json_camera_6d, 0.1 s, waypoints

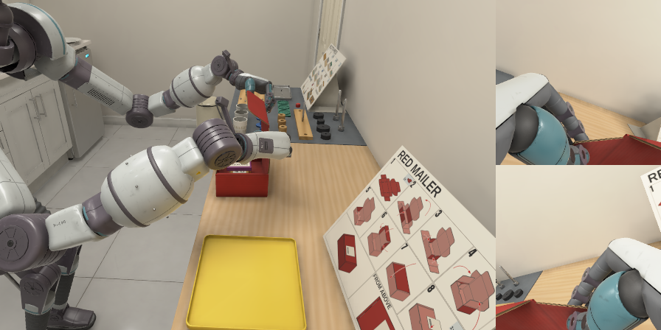R 60 -48 967, 4 5 100, 100 5 -4, 0, tips 21 47 153, 29 66 154, 6 67 155. L 49 -204 1257, 9 84 -53, -99 4 -11, 0, tips 21 -48 153, 30 -67 154, 5 -68 155. Base. Camera 1460, 3 -88 -47
{"right": {"position": [0.060, -0.048, 0.967], "rotation": [0.048, -0.998, 0.048, 0.998, 0.047, -0.039], "gripper": 0.000, "thumb": [0.021, 0.047, 0.153], "index": [0.029, 0.066, 0.154], "middle": [0.006, 0.067, 0.155]}, "left": {"position": [0.049, -0.204, 1.257], "rotation": [0.067, -0.535, -0.842, -0.993, 0.044, -0.106], "gripper": 0.000, "thumb": [0.021, -0.048, 0.153], "index": [0.030, -0.067, 0.154], "middle": [0.005, -0.068, 0.155]}, "base": [0.000, 0.000, 0.000]}

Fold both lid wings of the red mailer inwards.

{"right": {"position": [0.050, -0.048, 0.969], "rotation": [0.115, -0.992, 0.042, 0.982, 0.107, -0.154], "gripper": 0.000, "thumb": [0.023, 0.058, 0.149], "index": [0.029, 0.061, 0.152], "middle": [0.006, 0.061, 0.153]}, "left": {"position": [0.040, -0.203, 1.255], "rotation": [0.138, -0.536, -0.833, -0.968, 0.107, -0.228], "gripper": 0.000, "thumb": [0.022, -0.059, 0.149], "index": [0.029, -0.061, 0.152], "middle": [0.006, -0.062, 0.153]}, "base": [0.000, 0.000, -0.001]}
